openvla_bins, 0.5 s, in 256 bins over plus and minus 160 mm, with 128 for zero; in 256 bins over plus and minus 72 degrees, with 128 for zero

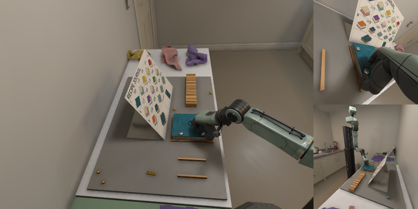R 215 141 971, 7 73 68, -65 -49 58, 12, tips 22 35 129, 23 78 130, 8 52 89, -13 49 80. Base. Camera 817, -8 -74 -67

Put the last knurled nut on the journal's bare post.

127 127 128 124 94 98 26 128 128 128 128 128 128 128 128 128 128 128 128 128 128 128
